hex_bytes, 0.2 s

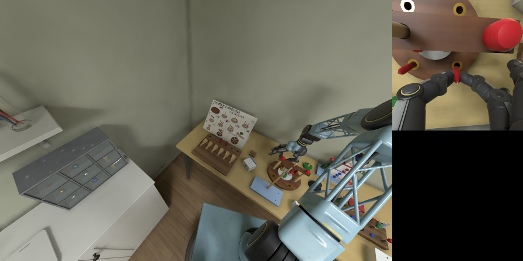R 664 863 509, -13 99 -5, -75 -6 66, 8, tips 0 -17 175, 30 96 176, 0 14 177, -30 95 177. Base. Camera 1760, 0 73 68, 100 0 0

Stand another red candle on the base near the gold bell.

82B81F80A8137EE801FFF800800800800800800800800800800800800800800800
